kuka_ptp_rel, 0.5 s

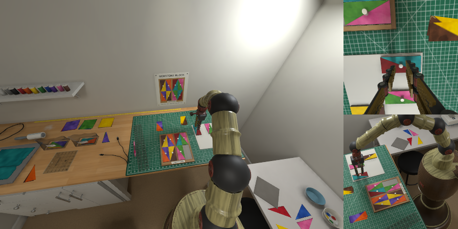R joints 24 30 28 73 0 50 75, 641 -271 61, -1 0 -100, 99 -16 -1, 27. Torso joints 266. Base. Camera 58 163 863, 69 -22 -69, -30 -95 0

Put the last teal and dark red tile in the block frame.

PTP_REL {A1 -0.05, A2 0.74, A3 0.40, A4 -0.18, A5 0.01, A6 -0.95, A7 0.04}
